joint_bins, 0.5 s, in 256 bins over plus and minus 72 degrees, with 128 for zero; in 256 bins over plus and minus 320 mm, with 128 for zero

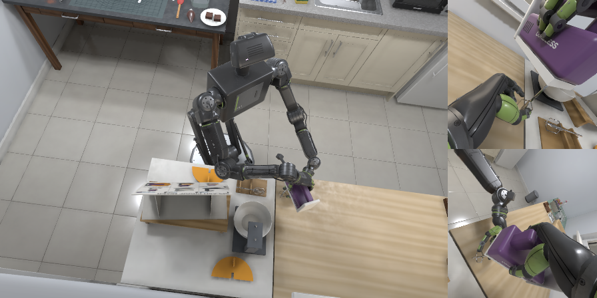R joints 60 12 -40 82 56 -83 -33, 575 -13 1011, 23 -6 -97, 27 96 0, 69, tips 16 4 124, 21 88 126, 5 88 126, -12 88 122, -27 85 109. L joints 35 14 -34 58 104 -50 -7, 552 -13 865, -30 -89 -34, -95 32 0, 16, tips 15 -25 124, 15 -69 125, 7 -42 71, -10 -40 63, -22 -40 56. Torso joints 452. Base. Camera 698 -662 2295, -34 32 -89, 57 82 8

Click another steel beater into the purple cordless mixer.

132 129 130 125 131 126 125 145 128 128 128 128 128 128 128 128 128 128 128 128 128 128 128 121 151 114 164 105 137 140 38 128 128 128 128 128 128 128 128 128 128 128 129 128 128 128 128 128 128 128
